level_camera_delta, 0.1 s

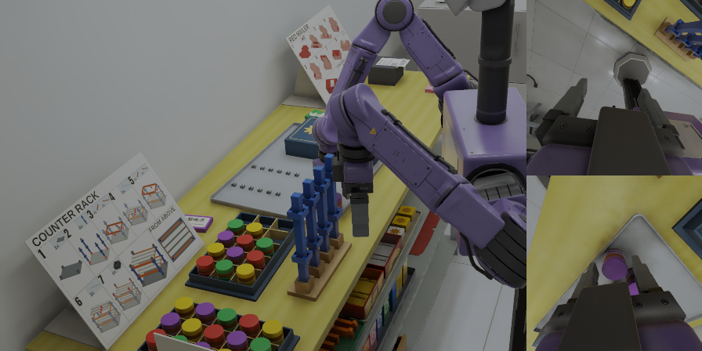R 93 986 1580, 0 100 1, -93 1 -37, 63. L 107 688 1037, 0 100 0, 12 0 99, 94. Base. Camera 1035, -5 49 87, 99 11 0

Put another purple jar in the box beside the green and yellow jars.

R500500500500501500460 L500500500 B500500500
